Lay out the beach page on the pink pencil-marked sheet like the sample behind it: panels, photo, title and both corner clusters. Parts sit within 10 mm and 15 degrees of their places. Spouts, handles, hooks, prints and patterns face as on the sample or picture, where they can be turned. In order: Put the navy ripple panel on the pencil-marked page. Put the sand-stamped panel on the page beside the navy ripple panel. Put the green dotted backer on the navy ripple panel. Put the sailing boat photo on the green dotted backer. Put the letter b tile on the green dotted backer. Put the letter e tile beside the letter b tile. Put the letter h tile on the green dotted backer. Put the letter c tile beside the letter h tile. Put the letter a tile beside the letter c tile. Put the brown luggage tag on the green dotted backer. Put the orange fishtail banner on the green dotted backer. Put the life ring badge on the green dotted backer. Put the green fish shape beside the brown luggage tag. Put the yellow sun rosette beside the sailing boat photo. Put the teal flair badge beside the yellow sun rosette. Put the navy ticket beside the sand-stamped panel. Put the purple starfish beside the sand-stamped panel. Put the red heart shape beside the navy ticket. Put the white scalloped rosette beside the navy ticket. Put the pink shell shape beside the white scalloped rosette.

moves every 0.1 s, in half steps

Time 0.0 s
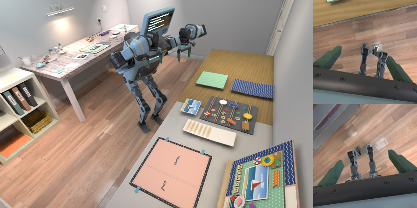C538 R488655567501600500421501439110e427619522 L549661602500600499421499438110e593625663

hold
R500494500e510512496 L500494500e505512489
R499482502e526526489 L499482502e510526476
R500468500498500499500e535526488 L500468500e510528470
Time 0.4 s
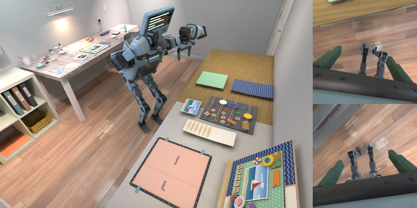C538 R487652567501600500421501439110e430622520 L549658602500600499421499439110e594628661

R500454500e537516494 L500454500498500499500e505520465
R500450500e533506498 L498450499e500508468
R500460500e523498501 L498460499e497498475
R500468500e514492502 L500468500e498492484
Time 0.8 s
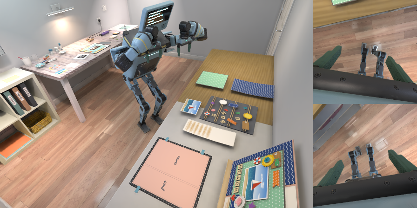C538 R487642567501600499421501439110e436623520 L549649602500600499421499439110e594630655

R500468500e507482503 L502468501e497482492
R500468500e503476503 L500468500e496474498
R500468500e498472504 L500468500e496468498
R500466500e497466503 L500466500e497466503
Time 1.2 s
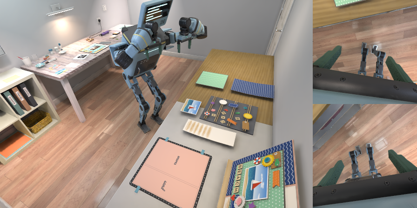C538 R487635567501600499421501439110e438618521 L549641602500600499421499439110e594625654

R501466498e494462504 L501466498e496462505
R503476499e493470501 L501476498e498468506
R503492499502500501500e494486500 L501492498502500501500e501486503
Re498498499
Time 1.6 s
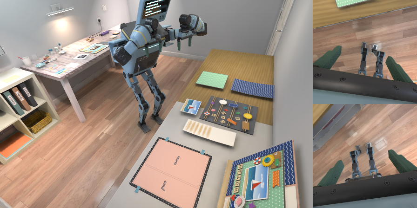C538 R488631567501600500421501439110e436612521 L549638602500600499421499439110e593618655

hold
L499498502
hold
R497498497 L498500499499498502460
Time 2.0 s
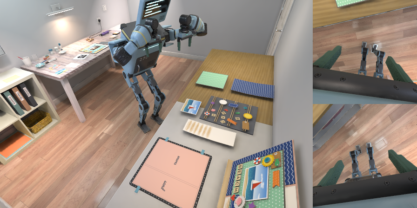C538 R488631567501600500421501439110e436613521 L549638602500600500421499439110e593619654

R494498483498502499500e476490497 L486500492500494511460e500490504
R490500461499506497500e449482492 L468500483501490524460e497482507
R481498430500510496500e417476492 L440496467501482541460e497484501
R475498403499514493500e395474494 L417492453500474558460e497506492
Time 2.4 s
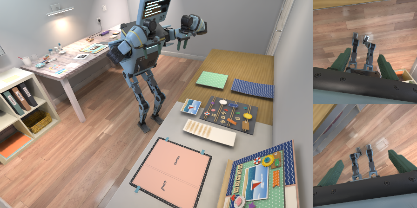C538 R485631555503600499418502443110e426610520 L540637597477597499430482431059e593616655

R465500389499516493500e383474502 L409480442502466570460e499526480
R461506385497516492500e388492504 L412468434506460576500e501548472
R454512386497516490500e403516504 L424456426510456577500
R448516390497516490500e415534502 L439446421512454576500
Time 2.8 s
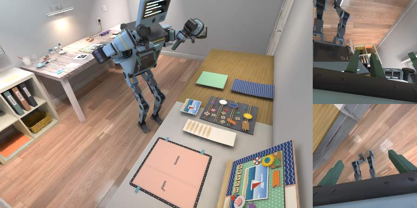C538 R475633530509600497412507453110e403608520 L523630582431572489471459414026e593624650

R442522394497518490500e418540505 L457438415517452574500
R437530401497518492500e420540511 L475436412520450573500
R431536405499518493500e422540516 L497438406521448571500
R428538412499516491500 L516440403522450569500
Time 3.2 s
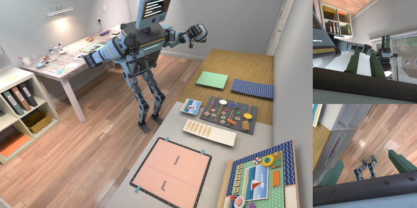C538 R461640509515599495407512465110e386617522 L519616563411532467525471407026e592632647

R422546416499516491500 L534446400524450568500
R419550422499516491500 L551452400526448569500
R416552429499518491500 L571464399527448567500
R415554437499516493500 L586476401527448565500
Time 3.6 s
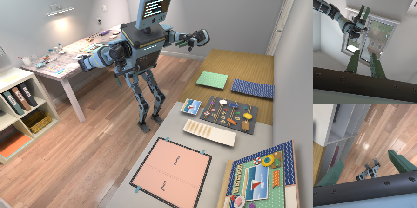C538 R443651493521598492404518477110e370626529 L532607541422499437562511422026e591638645

R417556445499514493500 L601490405527446565500
R423552451500514494500 L612504412527446565500
R443540466500510496500 L622520422528446563500
R464526481499506497500 L629534432527446561500
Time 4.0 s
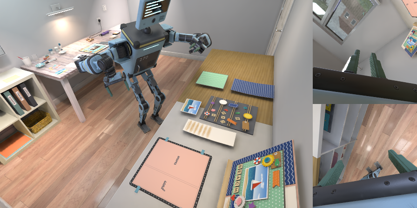C538 R428661484524597490404522485110e359631536 L556609523457485411570557457026e591638646

R484512491 L637548444525446560500
L637560456526446558500
L635572471525446555500e498442504
L630580484525446551500e495454496
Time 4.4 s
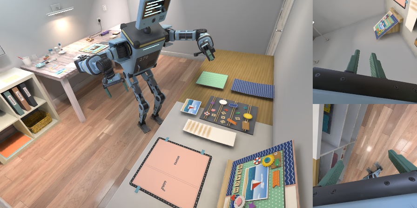C538 R427662483524597490404522485110e358631537 L585623515500493400548588494026e592629647

L626592497525446549500e493458491
L621600510525446549500e492464488
L612598526524444547500
L603606538525444545500
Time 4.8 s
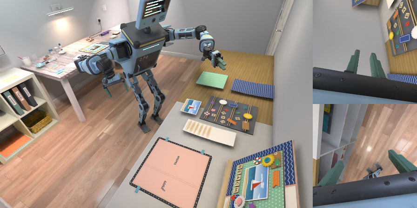C538 R427662483524597490404522485110e358631537 L610644518537517409510597522026e590622645

L594610549524444542500
L589612562523442540500
L578610573524440538500
L565606580524442536500e495508487
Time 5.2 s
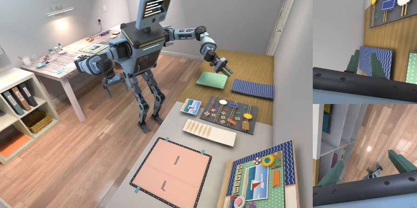C538 R427662483524597490404522485110e358631537 L629667532562545436469589533026e589623642

L553596582521446532500e496510490
L541578575519454527500e497514490
L526556554514466519500
L515536532509480510500
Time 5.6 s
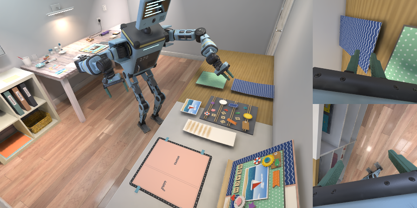C538 R427662483524597490404522485110e358631537 L636683546568563462445578530026e589626640

L507514514505490504500
hold
L500500500500500500500
L500500500
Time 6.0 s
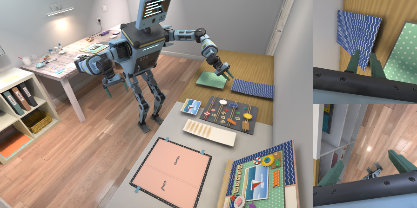C538 R427662483524597490404522485110e358631537 L637684547568564465443577529026e588627639

L500502500
L505512498
L510524497
L512534496
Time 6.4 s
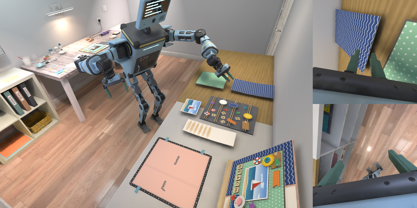C538 R427662483524597490404522485110e358631537 L638687547568564465443577529026e588629639

L516536493
L518530492
L519520490
L517516490
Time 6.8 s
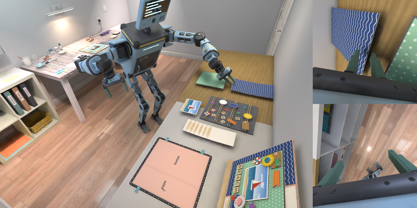C538 R427662483524597490404522485110e358631537 L642693545568564465443577529026e587633636

L517512490
L515510491
L513506495
hold
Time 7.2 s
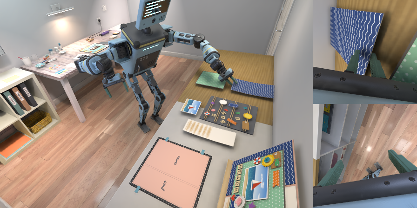C538 R427662483524597490404522485110e358631537 L645695543568564465443577529026e585636633

hold
L500500500500502500492
L500502500
L500502500500500500492
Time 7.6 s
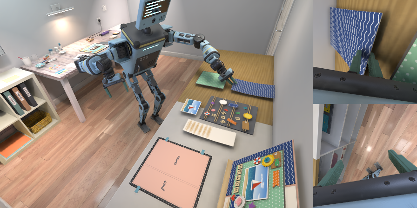C538 R427662483524597490404522485110e358631537 L645695543568564464443577530017e585637633

L498502499500500500492
hold
L500500500500500500495
hold
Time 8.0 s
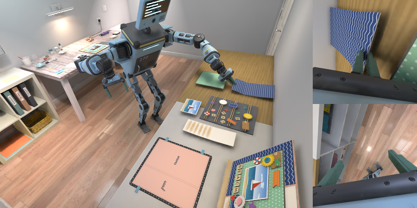C538 R427662483524597490404522485110e358631537 L645695543568564464444577529009e585636633

R500500500
hold
L500502500500500500496
L500502500498500499500
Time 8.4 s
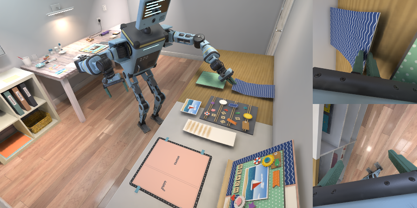C538 R427662483524597490404522485110e358631537 L645695543569563464444578529009e585636633

L499498502497500497500
L499494502497500492500e502490505
L499490502494500489500
L500488500493500486497
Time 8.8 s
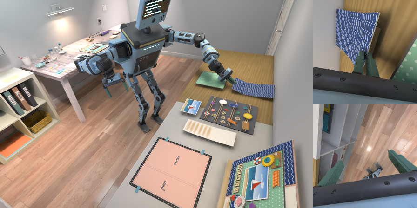C538 R427662483524597490404522485110e358631537 L645693543573556461450583526006e586635634

L500486500493500484500
L500484500492500484500
L501482498492500484497
L503484499492500484500
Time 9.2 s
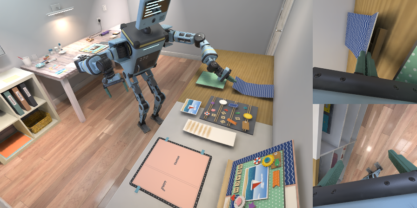C538 R427662483524597490404522485110e358631537 L645689543580543458462590520002e587635636

L503488499491500485500
L503486499491500485500
L501480498494500489500
L498474499e501482503
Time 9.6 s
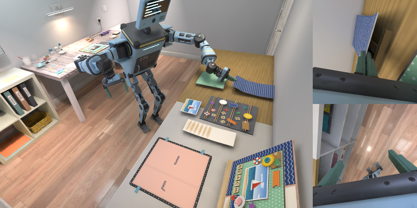C538 R427662483524597490404522485110e358631537 L646686543583534456470594515002e587637636

L495460502498500495500
L494448504498500495500
L493440506498500495500
L491434505498500495500
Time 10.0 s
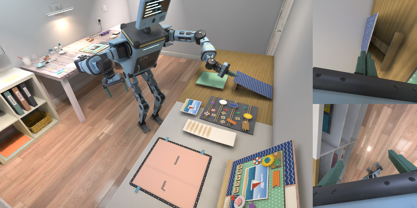C538 R427662483524597490404522485110e358631537 L644674544585530456474595514002e588630639

L487434505498500495500e505462515
L484434508498500495500e504458517
L475440514498500495500
L465448518497500497500
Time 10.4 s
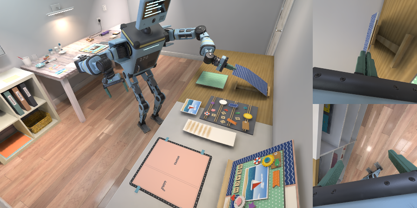C538 R427662483524597490404522485110e358631537 L639661546586526455477597512002e590622643

L452458523497500497500
L437470533
L428484538e506478528
L423494540e504484521
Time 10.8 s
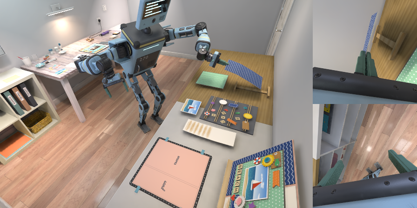C538 R427662483524597490404522485110e358631537 L626655554586524455478597511002e591617649

L421500541e502486516
L421502541
L421502541
L421500541
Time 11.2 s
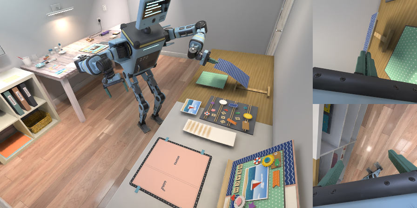C538 R427662483524597490404522485110e358631537 L608655563586524455478597511002e592615653

L423502540e497492497
L427502537e494490489
L435500532
L448500526
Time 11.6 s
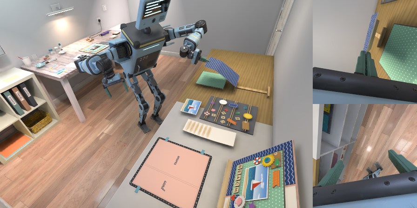C538 R427662483524597490404522485110e358631537 L593655570586524455478597511002e591614652

L462504519
L475502514
L486500507498500499500
hold
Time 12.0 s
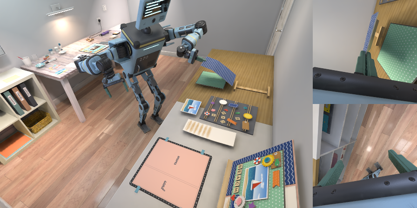C538 R427662483524597490404522485110e358631537 L589655573586524455478597511002e591614650

hold
hold
B500499500
B501497500
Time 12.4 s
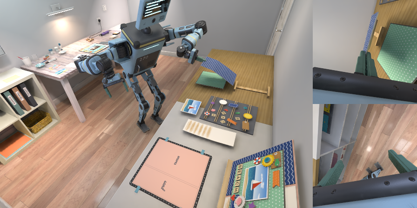C538 R427662483524597490404522485110e358631537 L589655573586524455478597511002e590614650

L498500499 B503495500
B505492499
B506489499
B507487499
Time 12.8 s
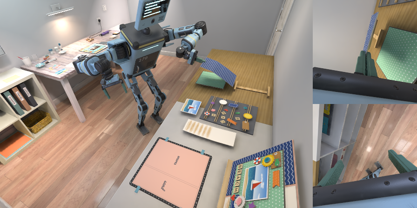C538 R425662479524597490404522486110e356631534 L587655568586524455478597511002e589614646

B508484499
B509482498
B510479498
B512477498
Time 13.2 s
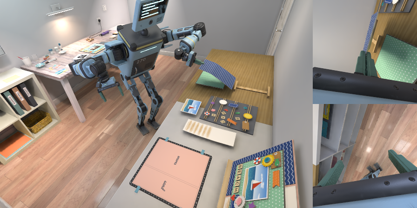C538 R420662471524597490404522486110e352631527 L582655559586524454479597511002e585614638

B513475498
B514473498
B515471498
B516469497
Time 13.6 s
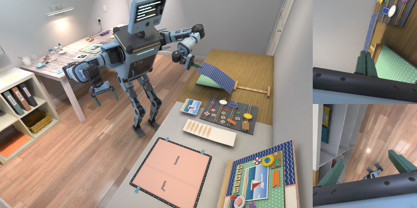C538 R413662459524597490403522487110e346631516 L576655546585524454479597511002e580614625

B517467497
B518466497
B518464497
B519463497
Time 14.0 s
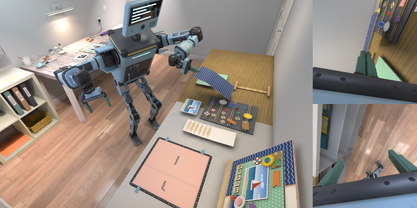C538 R404662444524597489403522488110e338631501 L568655530585524453479597511002e573614609

B519462497
B520462497
B520461497
B520460497
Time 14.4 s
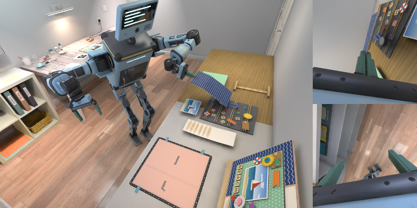C538 R394662427524597489403522489110e328631485 L559655512584524452479597511002e564614591

B520460497
B521460496
B521460496
B521460497
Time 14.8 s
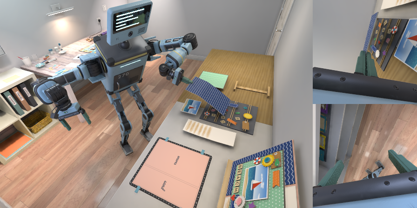C538 R384662410523597489403522490110e318631469 L549655493584524451479597512002e555614572

B520460497
B520461497
B520461497
B519463497
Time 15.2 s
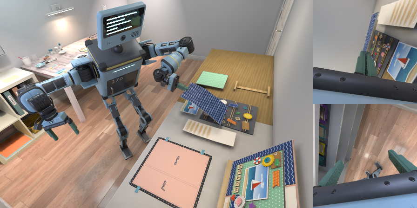C538 R373662393523597489403522490110e309631453 L539655474583524450479597512002e546614553

B518464497
B518465497
B517466497
B516468497
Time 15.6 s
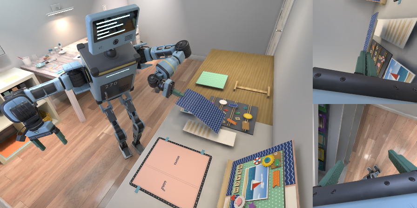C538 R364662379523597489403522491110e299631439 L530655458583524450479597512002e538614537

B516470498
B515472498
B514473498
B513475498
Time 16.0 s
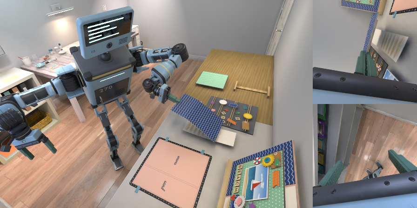C538 R356662367523597488403522492110e292631427 L524655445583524449479597512002e532614524

B511478498
B510480498
B509483498
B508485499
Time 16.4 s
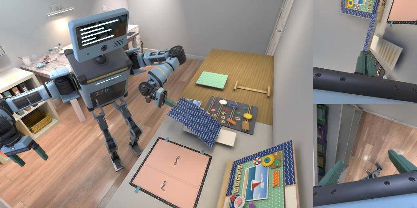C538 R351662359523597488403522493110e287631419 L519655436582524449479597512002e527614514

B506487499
B505490499
B504493499
B502496500
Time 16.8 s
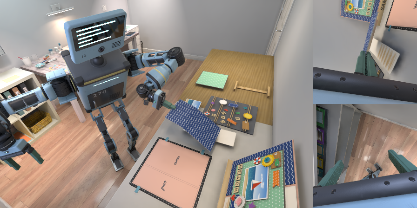C538 R348662355523597488403522493110e284631415 L516655432582524449479597512002e524614509

hold
B500499500
B501499500
B502498500
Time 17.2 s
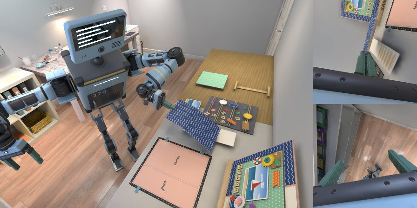C538 R348662355523597488403522493110e284631414 L516655432582524448479597512002e524614509

B502497500
B502495499
B502495499
B503494500
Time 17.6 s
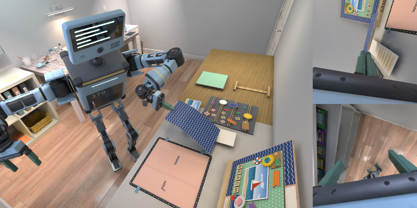C538 R347662353523597488403522493110e282631412 L515655430582524448479597512002e523614507

B503494500
B504493499
B504492499
B504492499
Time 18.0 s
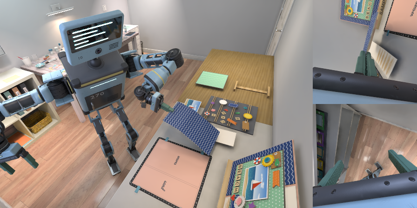C538 R345662350523597488403522493110e281631410 L513655427582524448479597512002e521614504

B504492500
B505491499
B505490499
B505490499
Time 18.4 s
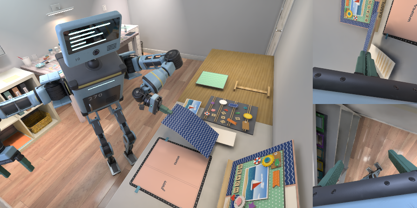C538 R342662346523597488403522493110e278631406 L510655422582524448479597512002e519614500

B505491500
B505491499
B505491499
B505490499
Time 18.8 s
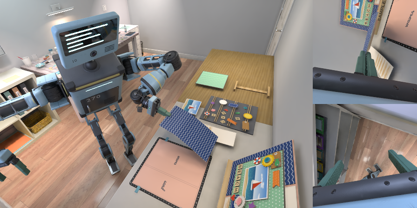C538 R340662342523597488403522493110e276631402 L508655418582524448479597512002e517614495

B504491500
B504491499
B504492499
B504492499
